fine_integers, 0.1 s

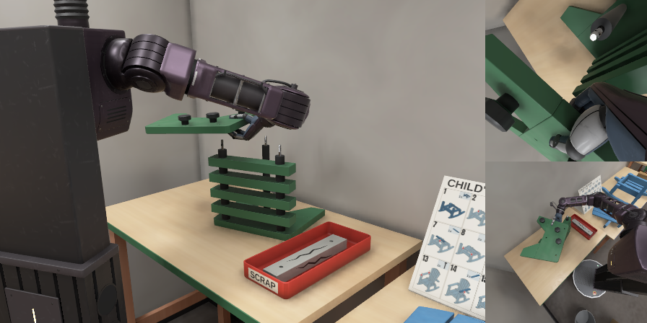R 516 -164 1069, 8 98 19, 7 18 -98, 17, tips 13 18 104, 18 47 106, 4 47 106, -12 46 102, -23 44 92. Base. Camera -684 -626 1290, 91 33 -26, 33 -94 -4
51648,-16384,106881,-13837,228,-1151,1692,1295,1770,10359,1802,4716,10631,404,4728,10595,-1168,4617,10212,-2340,4429,9169,0,0,0

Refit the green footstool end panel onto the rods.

51440,-16124,107229,-13569,271,-1121,143,1726,5480,8855,1502,1565,8680,420,2741,9400,-961,3720,9807,-2343,4376,9119,747,-951,-225
